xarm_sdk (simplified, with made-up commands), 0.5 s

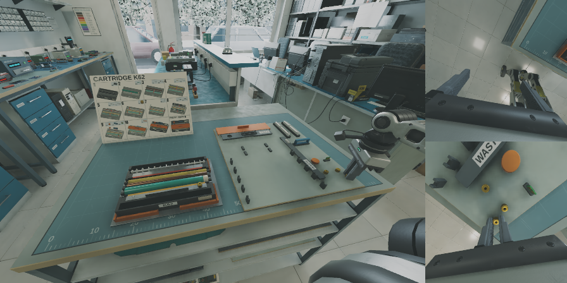R 233 -615 25, 0 0 -100, 72 -70 0, 13. L 333 391 220, 0 0 -100, 0 -100 0, 110. Base. Head -25 37. Camera 119 -37 429, 72 -34 -60, -42 -91 0
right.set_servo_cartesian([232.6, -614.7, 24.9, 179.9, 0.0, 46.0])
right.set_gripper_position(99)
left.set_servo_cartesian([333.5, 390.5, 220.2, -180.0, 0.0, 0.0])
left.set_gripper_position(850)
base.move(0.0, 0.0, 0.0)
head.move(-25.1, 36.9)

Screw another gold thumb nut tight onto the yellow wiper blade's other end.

right.set_servo_cartesian([236.7, -600.2, 69.9, 179.9, 0.0, 47.0])
right.set_gripper_position(0)
